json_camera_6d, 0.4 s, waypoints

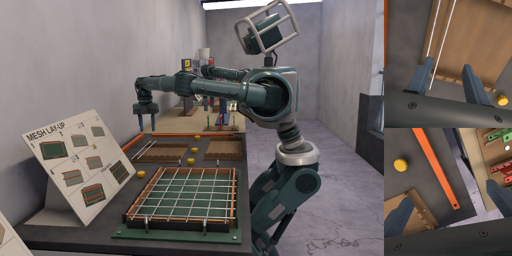R 98 -119 1755, 5 97 23, 34 -23 91, 110. L -208 3 1440, 5 97 23, 99 -3 -10, 44. Base. Camera 436, -5 -97 -22
{"right": {"position": [0.098, -0.119, 1.755], "rotation": [-0.939, -0.029, 0.343, 0.341, -0.230, 0.912], "gripper": 0.110}, "left": {"position": [-0.208, 0.003, 1.440], "rotation": [0.089, -0.229, 0.969, 0.995, -0.029, -0.098], "gripper": 0.044}, "base": [0.000, 0.000, 0.000]}

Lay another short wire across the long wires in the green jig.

{"right": {"position": [0.098, -0.119, 1.755], "rotation": [-0.939, -0.029, 0.343, 0.341, -0.229, 0.912], "gripper": 0.110}, "left": {"position": [-0.218, -0.002, 1.457], "rotation": [0.148, -0.225, 0.963, 0.988, -0.010, -0.154], "gripper": 0.044}, "base": [0.000, 0.000, 0.000]}
